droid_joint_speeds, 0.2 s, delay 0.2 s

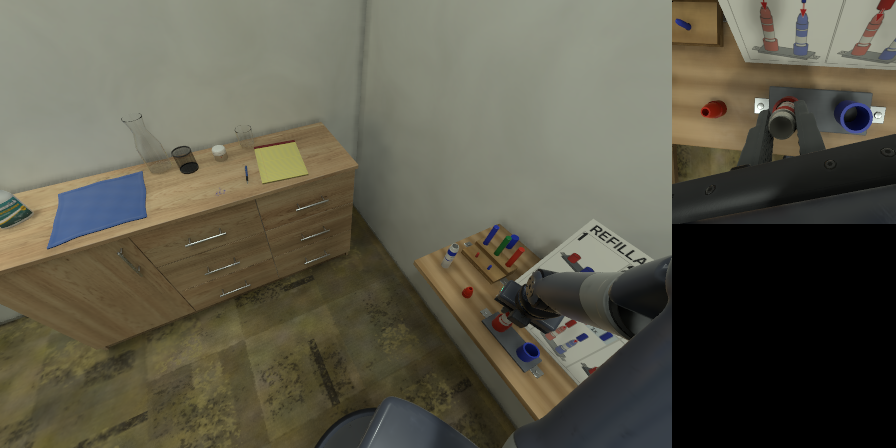R joints -3 33 110 -13 18 -156, 481 7 85, 32 -5 -95, -17 -99 0, 24. Torso joints 550. Base. Camera 4 199 733, 54 38 -75, 58 -81 0

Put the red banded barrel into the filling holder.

[0.01, 0.00, -0.01, 0.08, 0.01, -0.08, 0.66, 0.000, 0.000, 0.000, 0.00]
